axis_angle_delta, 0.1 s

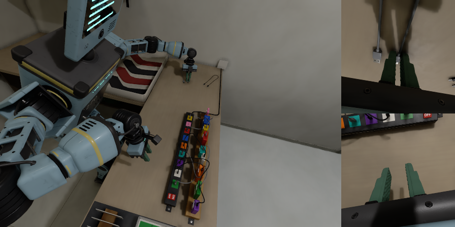R 462 -229 171, 31 3 -95, 10 -100 0, 26. L 526 572 15, 9 -33 -94, 95 30 -1, 9. Base. Camera 573 -522 767, -9 67 -73, 97 23 9

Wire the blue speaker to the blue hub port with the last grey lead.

right position: 0.0 0.0 0.0
left position: -0.1 0.0 0.3; rotation: -0.07 0.96 -0.26 0.2; gripper: 0.0
base: 0.0 0.0 0.0
